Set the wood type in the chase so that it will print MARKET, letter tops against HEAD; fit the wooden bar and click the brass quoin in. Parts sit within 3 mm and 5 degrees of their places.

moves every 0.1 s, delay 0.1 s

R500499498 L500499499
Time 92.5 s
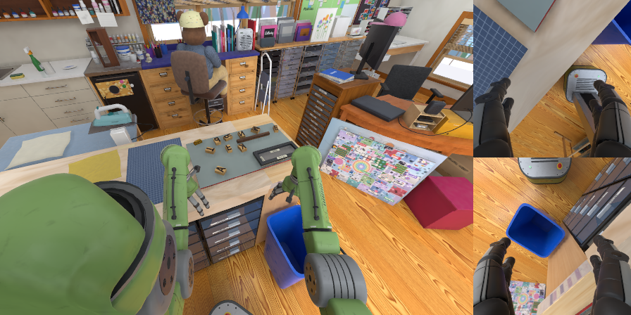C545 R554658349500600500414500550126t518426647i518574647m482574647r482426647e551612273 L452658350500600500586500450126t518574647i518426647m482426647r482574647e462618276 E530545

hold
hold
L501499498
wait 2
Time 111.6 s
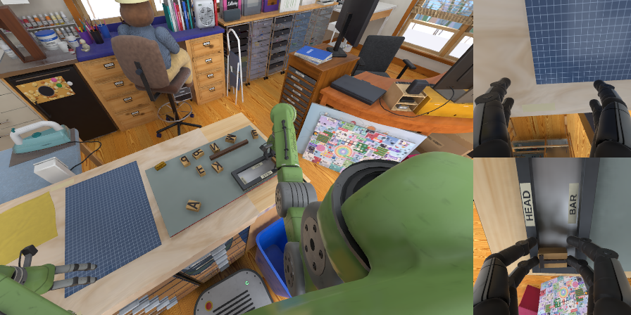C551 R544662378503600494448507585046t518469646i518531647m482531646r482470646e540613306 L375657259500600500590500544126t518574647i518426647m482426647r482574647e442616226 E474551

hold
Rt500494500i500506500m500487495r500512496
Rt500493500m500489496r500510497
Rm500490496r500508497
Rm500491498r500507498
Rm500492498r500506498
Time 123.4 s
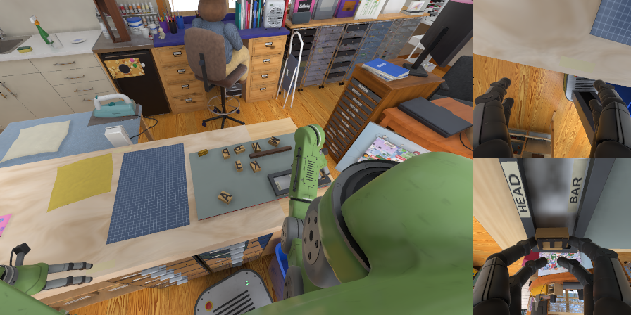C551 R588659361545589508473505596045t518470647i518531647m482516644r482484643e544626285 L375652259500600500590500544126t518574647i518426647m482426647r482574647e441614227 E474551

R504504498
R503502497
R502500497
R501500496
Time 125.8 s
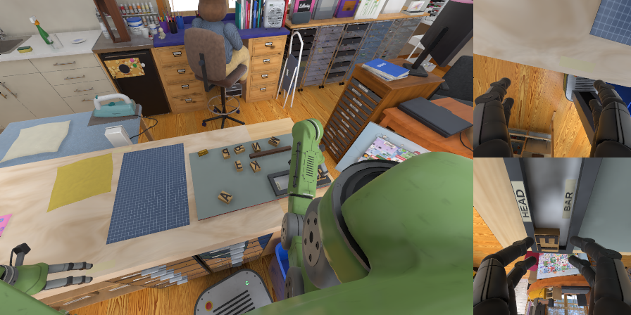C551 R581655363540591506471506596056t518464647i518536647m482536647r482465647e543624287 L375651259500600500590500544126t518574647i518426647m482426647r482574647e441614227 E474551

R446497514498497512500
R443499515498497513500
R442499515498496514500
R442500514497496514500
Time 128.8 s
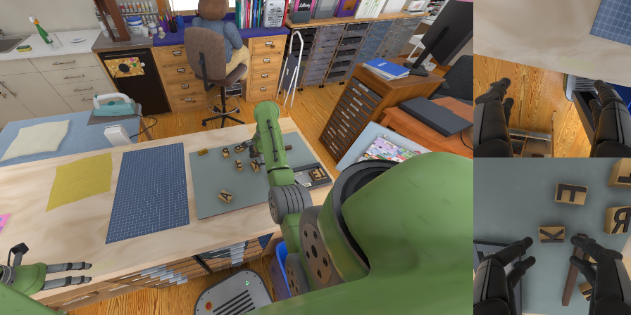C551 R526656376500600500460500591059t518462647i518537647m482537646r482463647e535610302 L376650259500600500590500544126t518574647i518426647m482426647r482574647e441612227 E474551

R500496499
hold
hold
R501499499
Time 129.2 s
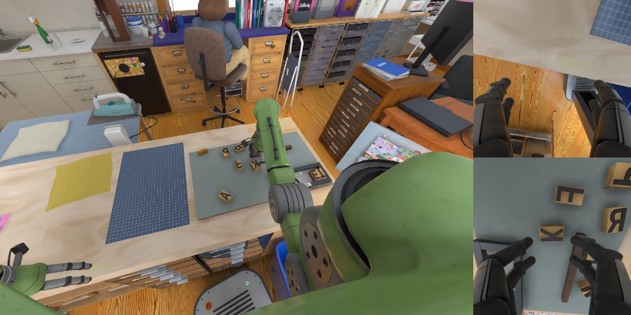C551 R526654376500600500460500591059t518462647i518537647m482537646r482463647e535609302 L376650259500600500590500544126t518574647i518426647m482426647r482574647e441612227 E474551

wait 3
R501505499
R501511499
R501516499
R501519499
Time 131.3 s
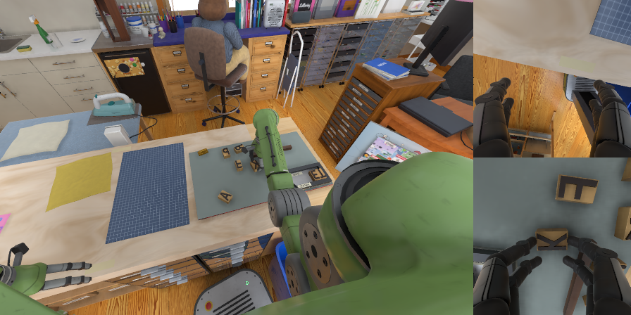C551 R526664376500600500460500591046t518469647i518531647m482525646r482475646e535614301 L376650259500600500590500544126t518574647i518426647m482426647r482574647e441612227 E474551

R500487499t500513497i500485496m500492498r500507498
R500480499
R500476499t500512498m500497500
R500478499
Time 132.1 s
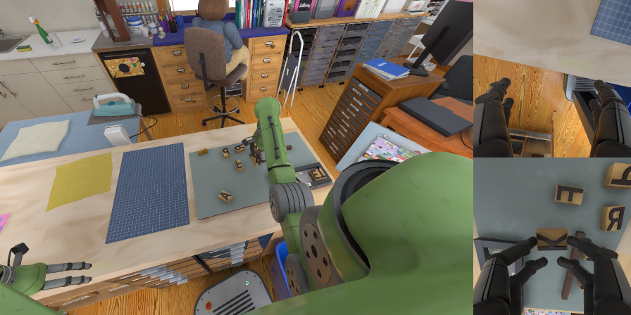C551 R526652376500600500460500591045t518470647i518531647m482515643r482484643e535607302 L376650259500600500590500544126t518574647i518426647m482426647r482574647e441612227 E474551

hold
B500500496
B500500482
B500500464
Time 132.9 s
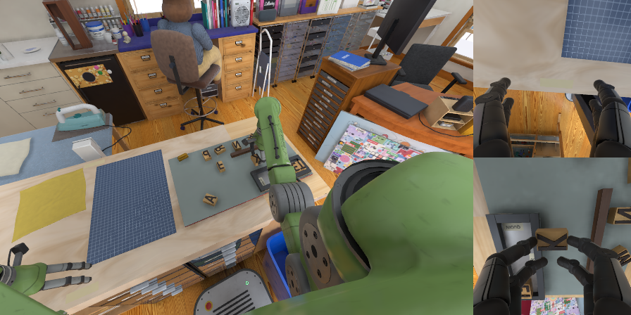C551 R526652376500600500460500591045t518470647i518531647m482515643r482484643e533607302 L376650259500600500590500544126t518574647i518426647m482426647r482574647e441612225 E474551

B500500452
B500500467
hold
hold
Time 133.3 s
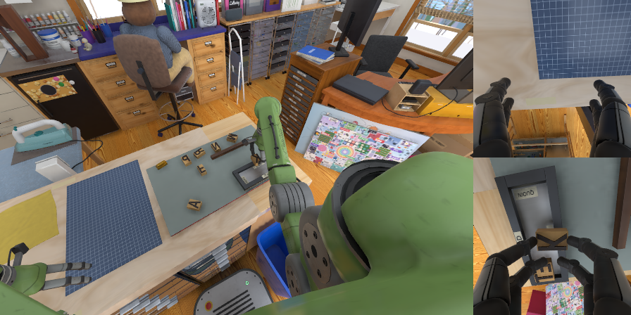C551 R526652376500600500460500591045t518470647i518531647m482515643r482484643e534607302 L375650258500600500590500544126t518574647i518426647m482426647r482574647e441612226 E474551

hold
hold
hold
hold
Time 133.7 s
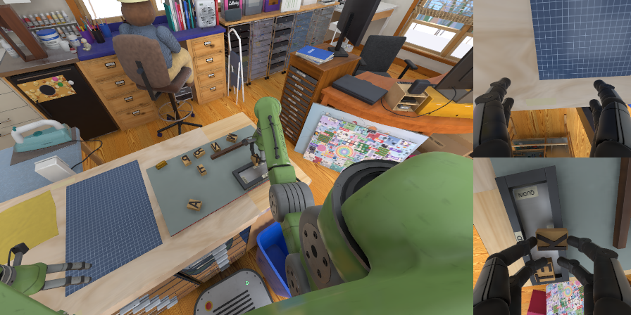C551 R526652376500600500460500591045t518470647i518531647m482515643r482484643e535607302 L376650259500600500590500544126t518574647i518426647m482426647r482574647e442612227 E474551

R501499499500495500500
R501499498500488500500
R502499498500478500500
R503499497500468500500
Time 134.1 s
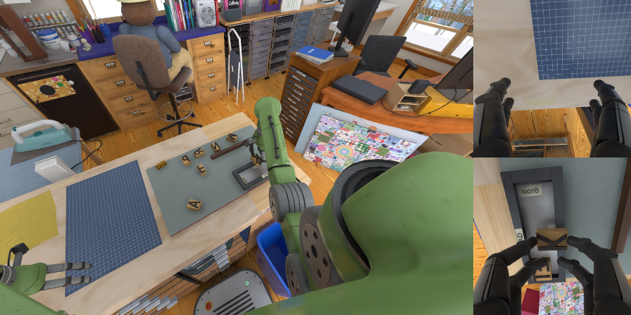C551 R526652376500600500449500586045t518470647i518531647m482515643r482484643e535608302 L376650259500600500590500544126t518574647i518426647m482426647r482574647e441612227 E474551

R503499497500459500500
R504500497500454500500
R504499497500452500500
R504499496500451500500e501502499
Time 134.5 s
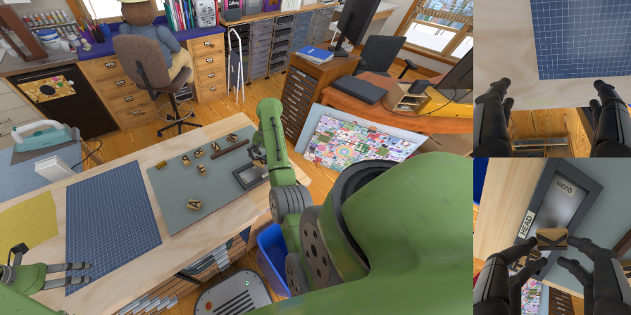C551 R528652375500600500408500540045t518470647i518531647m482515643r482484643e536610301 L376650259500600500590500544126t518574647i518426647m482426647r482574647e441612227 E474551

R503500496500451500500e501498498
R503500497500451500500e501496497 Le500501500
R504500496500451500500
R504499497500451500500
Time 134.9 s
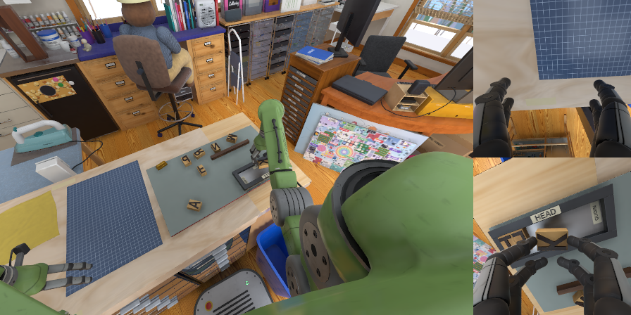C551 R529653374500600500405500468045t518470647i518531647m482515643r482484643e536611300 L376651259500600500590500544126t518574647i518426647m482426647r482574647e441613227 E474551

R504499497500452500500
R504499497500452500500
R503499496500451500500
R503499496500451500500
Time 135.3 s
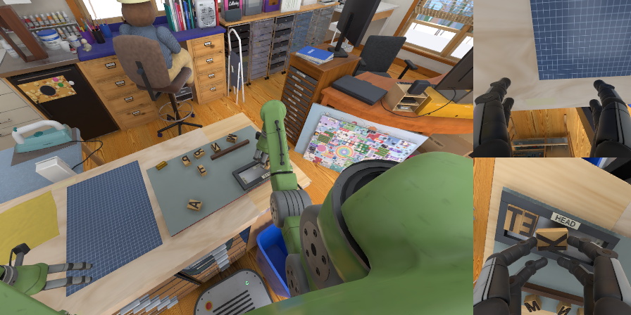C551 R530653373500600500450500413045t518470647i518531647m482515643r482484643e537614300 L376651259500600500590500544126t518574647i518426647m482426647r482574647e441613227 E474551

R503500497500451500500
R504502497500452500500
R504503497500456500500
R503503497500463500500
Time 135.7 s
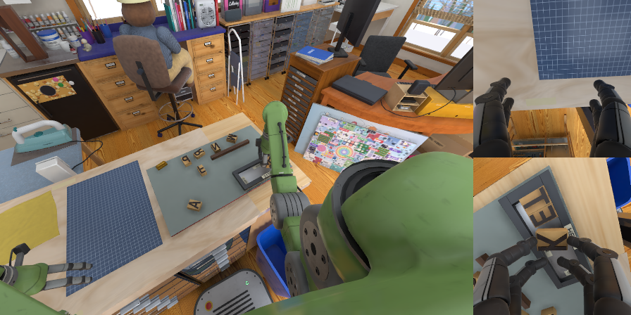C551 R532654372500600500520500402045t518470647i518531647m482515643r482484643e537618300 L376651259500600500590500544126t518574647i518426647m482426647r482574647e441613227 E474551

R502503498500474500500
R501502498500484500500
R501501498500492500500
hold
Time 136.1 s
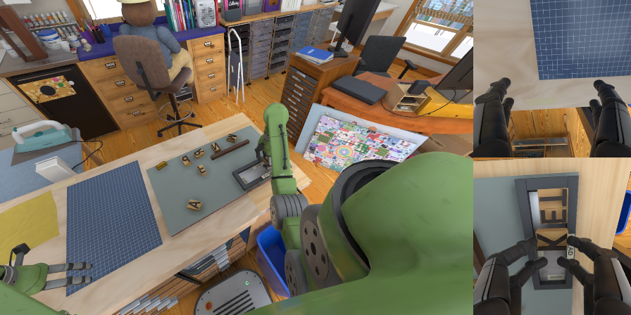C551 R532655372500600500552500415045t518470647i518531647m482515643r482484643e537620300 L376651259500600500590500544126t518574647i518426647m482426647r482574647e441613227 E474551

hold
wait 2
R500504500
R500509500498500499500
R501512501497500498500e499501505
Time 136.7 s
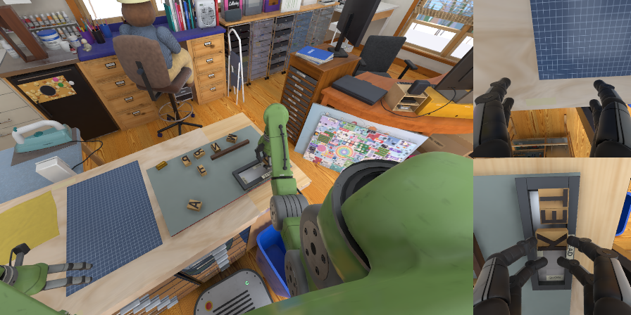C551 R533656372500600499553500415045t518470647i518531647m482515643r482484643e537621300 L376651259500600500590500544126t518574647i518426647m482426647r482574647e441613227 E474551

R501512501497500498500e499499505
R502510500498500498500e499500503
R504506499499500499500e500500503
R504503499e501499502
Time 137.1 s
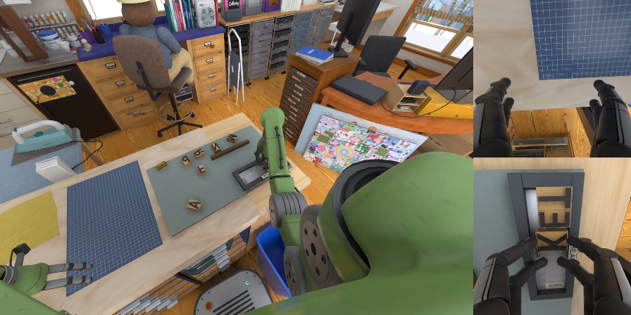C551 R533662372503600495553494415045t518470647i518531647m482515643r482484643e537621302 L376651259500600500590500544126t518574647i518426647m482426647r482574647e441614227 E474551

R504501499500500500500e501498501
R503500497
R502500496
hold
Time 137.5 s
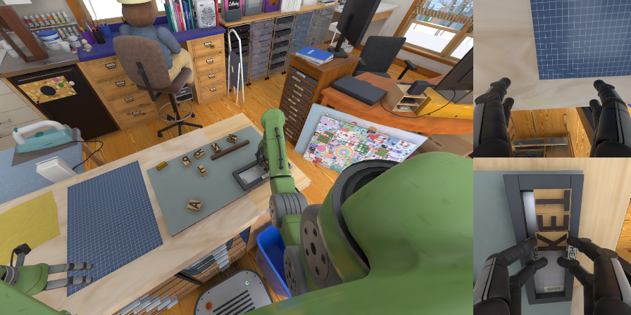C551 R534663372503600494553493415045t518470647i518531647m482515643r482484643e537622301 L376652259500600500590500544126t518574647i518426647m482426647r482574647e441614227 E474551

hold
Rt500506499i500492499
Rt500500499i500500501
Rt500499500i500501500m500501500r500499500
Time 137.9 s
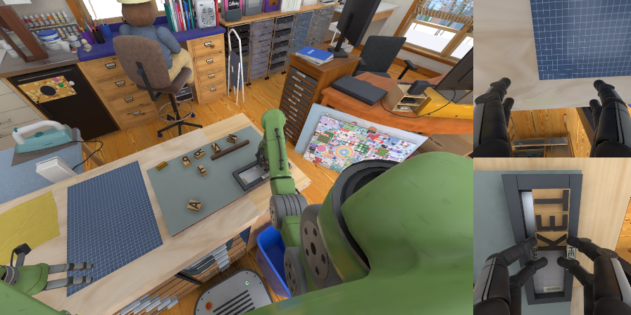C551 R534663371503600494553494415045t518469647i518530647m482515643r482484643e537622301 L376652258500600500590500544126t518574647i518426647m482426647r482574647e441614227 E474551

Rt500499500i500502500m500502500r500498500
Rt500499500i500502499m500503500r500497500
Rt500498500i500503500m500504500r500496500
Rt500494500i500506500m500514502r500486502
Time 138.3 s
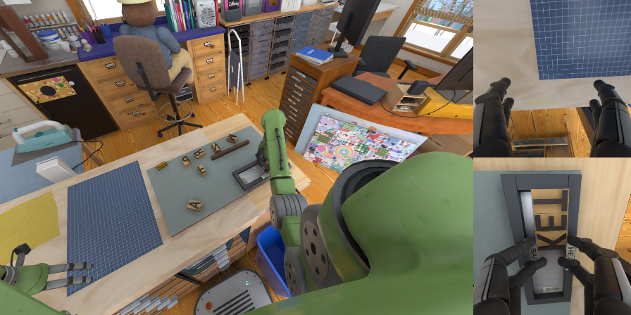C551 R534663371503600494553493415050t518467647i518533647m482517643r482483643e537622301 L376652259500600500590500544126t518574647i518426647m482426647r482574647e441614227 E474551

Rt500496500i500504500m500515503r500485503
Rt500499500i500501500m500513503r500487503
Rm500507501
R501496499m500504500r500496501
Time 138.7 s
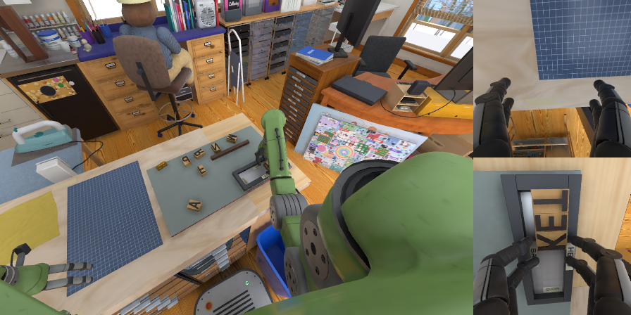C551 R534663371503600494553493415058t518463647i518537647m482531646r482468646e537622301 L376652259500600500590500544126t518574647i518426647m482426647r482574647e441614227 E474551

R501491499r500498500
R497486500500502500500
R492480502500504500500
R482479505499508502500
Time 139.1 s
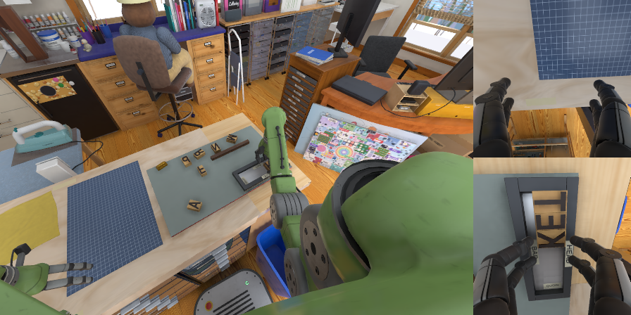C551 R534660371503600494552493415057t518464647i518536647m482535646r482465647e537619301 L376652259500600500590500544126t518574647i518426647m482426647r482574647e441614227 E474551

R469483508499514503500
R458489512500519504500
R450494515500523505500
R446498516500525505500
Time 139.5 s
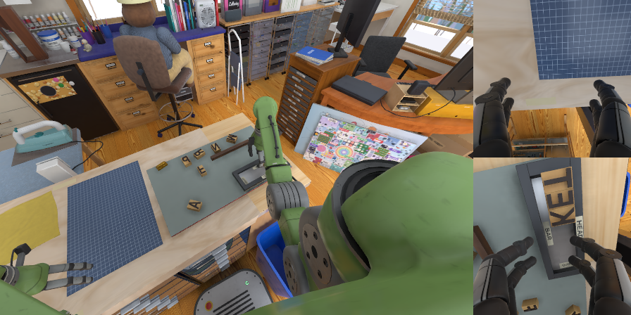C551 R522653375499600493535494406057t518464647i518536647m482535646r482465646e533611306 L376652259500600500590500544126t518574647i518426647m482426647r482574647e441614227 E474551

R445499515501526506500
R445499515502526506500
R446499515503525506500
R446499515503525505500
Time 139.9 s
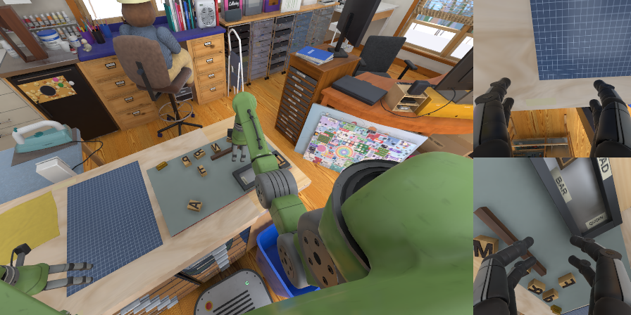C551 R498653382489599496498495400057t518464647i518536647m482535646r482465646e526607312 L376652258500600500590500544126t518574647i518426647m482426647r482574647e441614226 E474551

R445499515503526505500
R445500516504526505500
R445501516505526505500
R448502514505524504500
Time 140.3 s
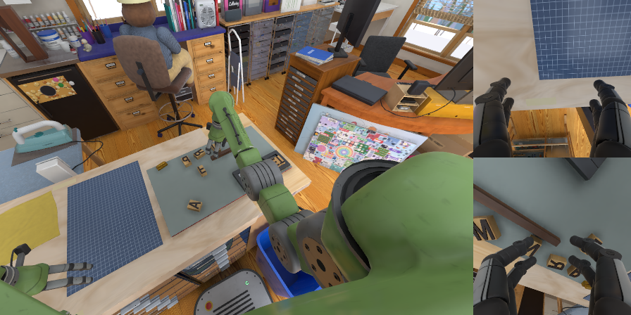C551 R474653389483598504461497408057t518464647i518536647m482535646r482465646e516604317 L376652258500600500590500544126t518574647i518426647m482426647r482574647e442614227 E474551

R454503512505521504500
R464503510505517503500
R477502506504512502500
R488501503502506502500
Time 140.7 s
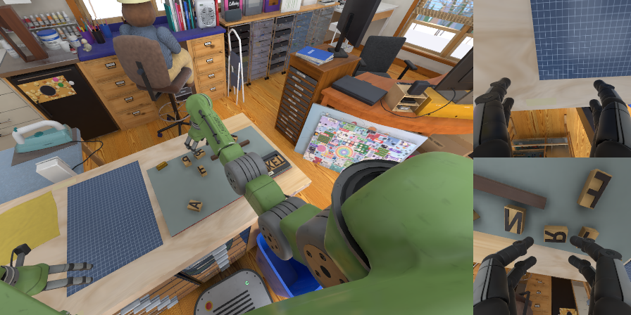C551 R454654395482597515435500424057t518464647i518536647m482535646r482465646e506601320 L376652258500600500590500544126t518574647i518426647m482426647r482574647e442614226 E474551

R497501501501502501500
hold
R501499500
hold
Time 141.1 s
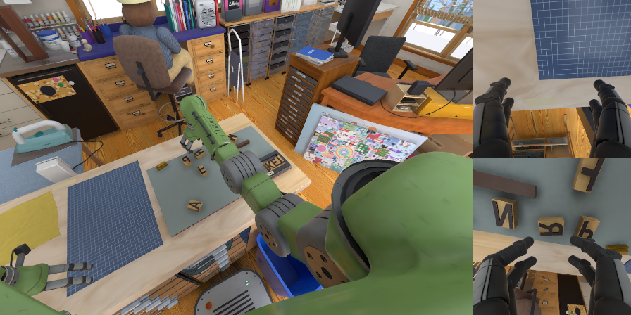C551 R451655396482597518430500428057t518464647i518536647m482535646r482465646e504601320 L376652258500600500590500544126t518574647i518426647m482426647r482574647e442614226 E474551

R501499499
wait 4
R502500499
hold
R502499499
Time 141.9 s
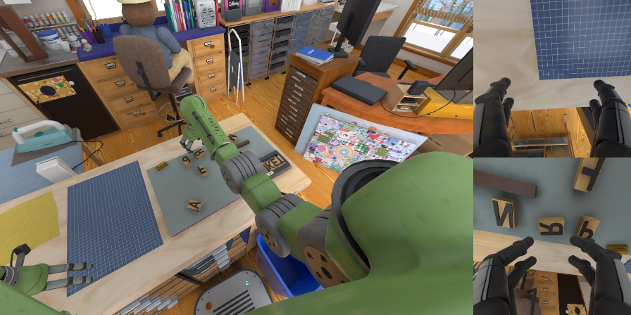C551 R451655396482597518431500428057t518464647i518536647m482535646r482465646e504601320 L376652258500600500590500544126t518574647i518426647m482426647r482574647e442614226 E474551

hold
hold
R501504499t500499500i500501500m500502500r500498500
R502510499
R502516499
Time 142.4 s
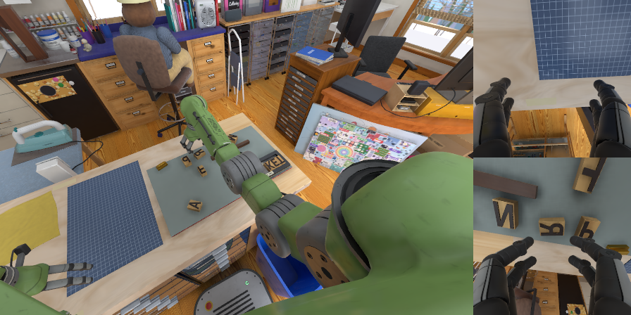C551 R451655396482597518430500428057t518463647i518536647m482536646r482464646e504601320 L376652258500600500590500544126t518574647i518426647m482426647r482574647e442614226 E474551

R502519499
R501516499
R501512499
R501506499
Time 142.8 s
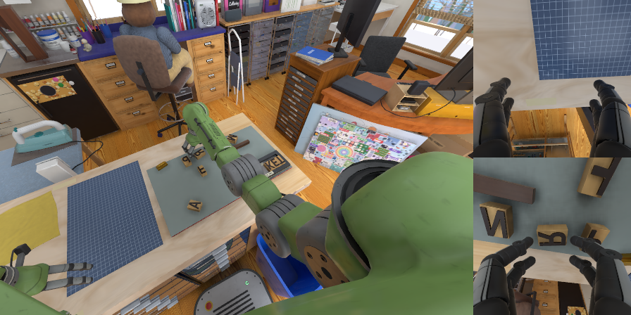C551 R451663396482597518431500428058t518463647i518537647m482537646r482463646e505604320 L376652258500600500590500544126t518574647i518426647m482426647r482574647e442614226 E474551

hold
hold
hold
Rt500506500i500494500m500495500r500505500
Rt500512500i500489500m500489500r500511500
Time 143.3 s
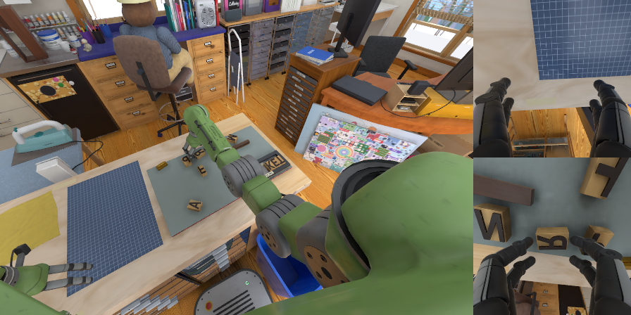C551 R451665396482597518431500428058t518463647i518537647m482537646r482463646e505605320 L376652258500600500590500544126t518574647i518426647m482426647r482574647e442614226 E474551

Rt500513499i500488499m500488500r500512500
Rt500502499i500499499m500493500r500507500
Rt500504498i500493498m500499499r500502499
Rt500507498i500487497m500496498r500505498
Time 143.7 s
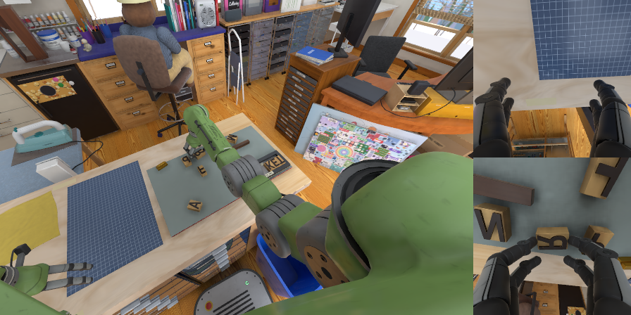C551 R451665396482597518431500428047t518470647i518533647m482526646r482474647e505604320 L376652258500600500590500544126t518574647i518426647m482426647r482574647e442614226 E474551

Rt500510497i500484496m500492497r500508497
Rt500510498i500485497m500493498
R501496499t500512498i500484497m500494499r500506499
R501490499r500503500
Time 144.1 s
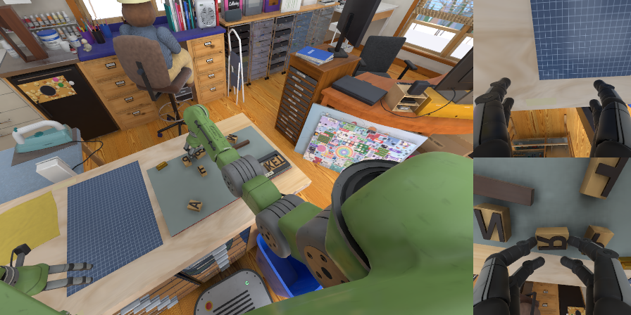C551 R451665396482597518431500428045t518470646i518531646m482520644r482480644e505605320 L376652258500600500590500544126t518574647i518426647m482426647r482574647e442614226 E474551

R502483499
R503477499500499500500
R509476496500496500500
R519480492500491500500
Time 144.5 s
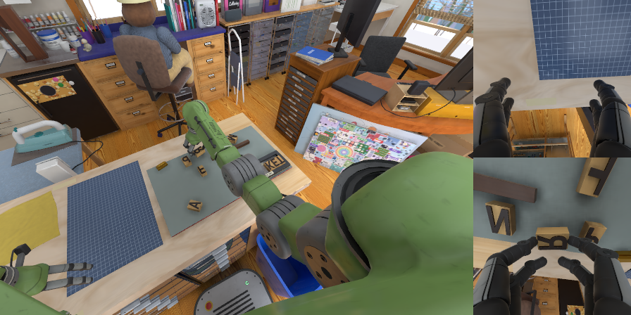C551 R452658396482597518431500428045t518471647i518532647m482517643r482483644e505603320 L376652258500600500590500544126t518574647i518426647m482426647r482574647e442614226 E474551

R532488488500485500500
R544494485500479500500
R552499482499475500500
R555500480499473500500
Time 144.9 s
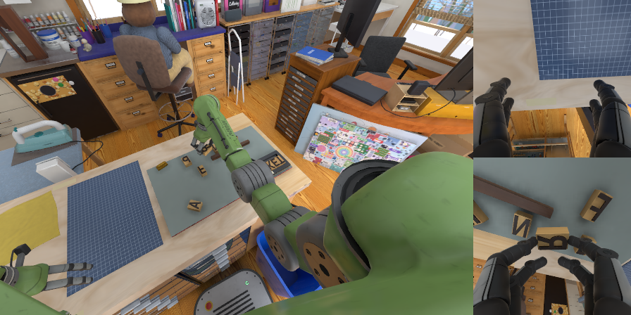C551 R464652392478596515447501415045t518471647i518532647m482517643r482483644e513606315 L376652258500600500590500544126t518574647i518426647m482426647r482574647e442614226 E474551

R555501479499472500500
R555501479499472499500
R555500480499472499500
R555500480499472499500
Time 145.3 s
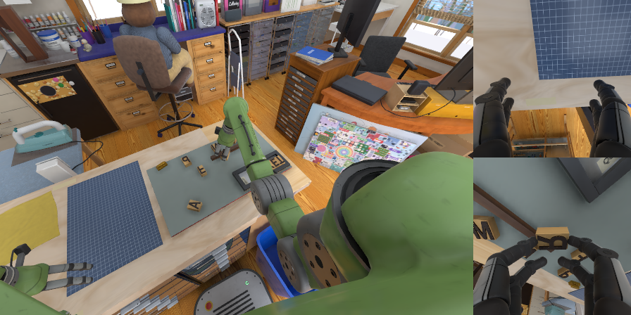C551 R486653383474596505485501401045t518471647i518532647m482517643r482483644e526611309 L376652258500600500590500544126t518574647i518426647m482426647r482574647e441614227 E474551

R555501479499472500500
R556503479499472500500
R553504480499474499500
R546504482499477499500
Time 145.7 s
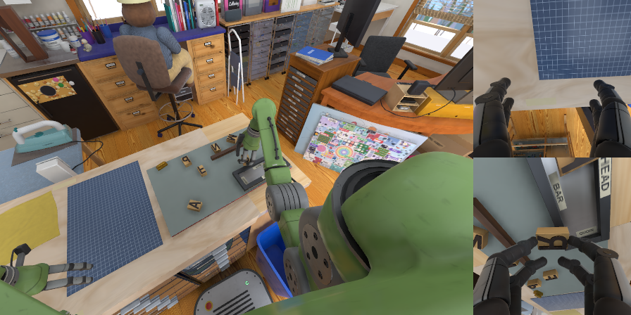C551 R510653374474596495525501403045t518471647i518532647m482517643r482483644e535612304 L376652259500600500590500544126t518574647i518426647m482426647r482574647e441614227 E474551

R536505486499482499500
R524504490499487499500
R514503494499493499500
hold
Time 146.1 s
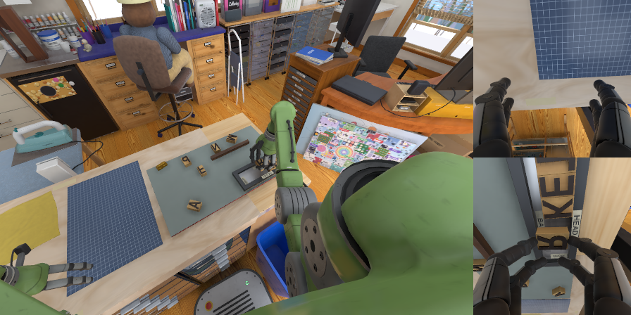C551 R525655368477597488550501413045t518471647i518532647m482517643r482483644e539612301 L375652259500600500590500544126t518574647i518426647m482426647r482574647e441614227 E474551

R501500498500499500500
Re499486499
hold
hold
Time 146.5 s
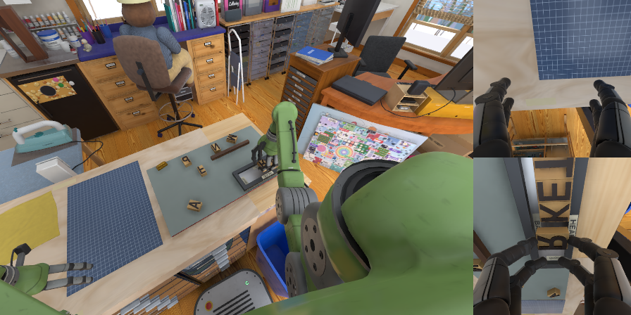C551 R526655368478597487552500415045t518471647i518532647m482517643r482483644e540612301 L376652259500600500590500544126t518574647i518426647m482426647r482574647e441614227 E474551

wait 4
R499504500499500499500
R499508501498500499500
R499511501497500499500
R501512500497500498500e499499506
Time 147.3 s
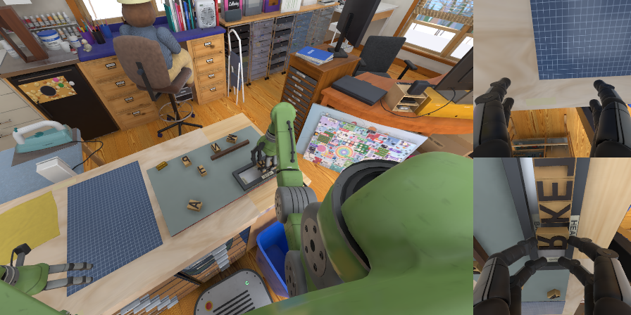C551 R526657368479597485552498415045t518471647i518532647m482517643r482483644e539612302 L376652259500600500590500544126t518574647i518426647m482426647r482574647e441614227 E474551

R503511500497500498500e499498505
R504507500e500499504
R504504499e501500502
R503501499e501498500 Le500501500
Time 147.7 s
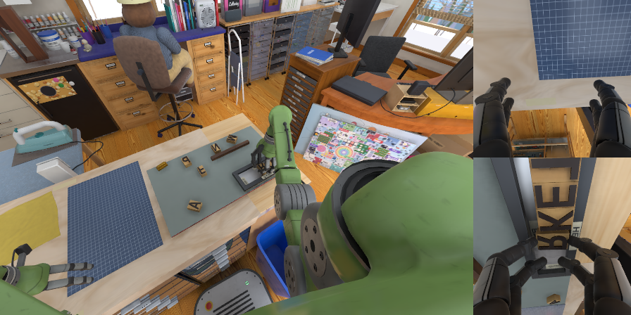C551 R527662368481596481552493415045t518471647i518532647m482517643r482483644e539612304 L376653258500600500590500544126t518574647i518426647m482426647r482574647e441614226 E474551

R503500497500500499500
R502500496
hold
hold
